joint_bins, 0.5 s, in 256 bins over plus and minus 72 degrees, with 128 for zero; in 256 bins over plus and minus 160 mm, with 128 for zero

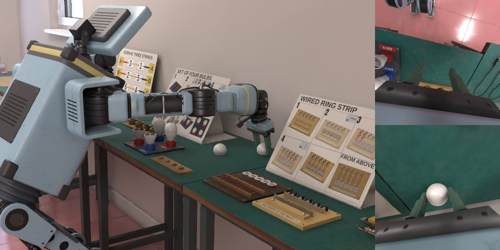R joints 124 29 -100 45 93 -71 20, 737 -336 29, 24 -1 -97, 7 100 1, 50. L joints 123 63 -73 134 103 -102 69, 372 259 133, 0 0 -100, 7 100 0, 60. Torso joints 325. Base. Camera -689 -1739 603, 58 78 -24, 80 -60 1

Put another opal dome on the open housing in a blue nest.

141 148 124 184 122 122 164 110 128 128 128 128 128 128 128 139 127 128 128 128
